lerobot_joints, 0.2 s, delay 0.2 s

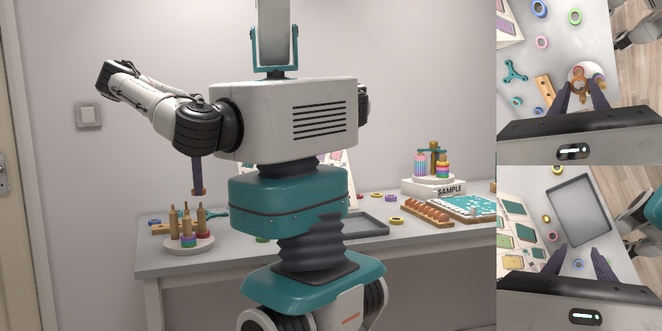R joints 94 57 -93 114 -78 106 30, 341 -289 169, -30 -16 -94, -48 88 0, 60. L joints 111 8 -111 89 -68 73 128, 441 -5 171, 0 0 -100, -81 59 0, 43. Torso joints 380. Base. Camera -773 776 509, 76 -62 -19, -63 -77 -5
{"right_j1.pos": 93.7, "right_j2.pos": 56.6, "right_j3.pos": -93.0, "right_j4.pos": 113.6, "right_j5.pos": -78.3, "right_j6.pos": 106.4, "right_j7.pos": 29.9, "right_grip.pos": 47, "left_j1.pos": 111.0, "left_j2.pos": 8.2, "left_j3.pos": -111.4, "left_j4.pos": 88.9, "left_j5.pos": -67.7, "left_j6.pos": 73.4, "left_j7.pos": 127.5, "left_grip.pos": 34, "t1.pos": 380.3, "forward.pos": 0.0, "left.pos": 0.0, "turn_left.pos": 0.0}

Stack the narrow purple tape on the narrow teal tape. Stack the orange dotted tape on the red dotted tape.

{"right_j1.pos": 94.8, "right_j2.pos": 71.8, "right_j3.pos": -95.4, "right_j4.pos": 117.8, "right_j5.pos": -89.1, "right_j6.pos": 108.7, "right_j7.pos": 0.1, "right_grip.pos": 50, "left_j1.pos": 110.3, "left_j2.pos": 7.8, "left_j3.pos": -111.9, "left_j4.pos": 88.6, "left_j5.pos": -68.3, "left_j6.pos": 72.7, "left_j7.pos": 127.8, "left_grip.pos": 23, "t1.pos": 378.0, "forward.pos": -0.1, "left.pos": -0.1, "turn_left.pos": 0.0}
